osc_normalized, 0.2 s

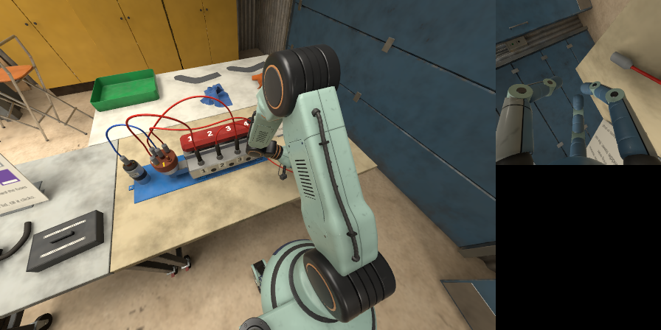R 336 -199 124, -35 -84 -42, 82 -5 -57, 26, tips 0 -36 147, 12 6 147, -12 7 147. Base. Head -20 55. Camera 38 185 697, 54 -20 -82, -34 -94 0

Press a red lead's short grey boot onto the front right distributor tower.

[0.008, -0.062, -0.018, 0.072, -0.160, -0.146, 0.64, 0.000, 0.000, 0.000, 0.000, 0.000, 0.000, 0.000, 0.000, 0.000, 0.000, 0.000, 0.000, 0.000, 0.000]
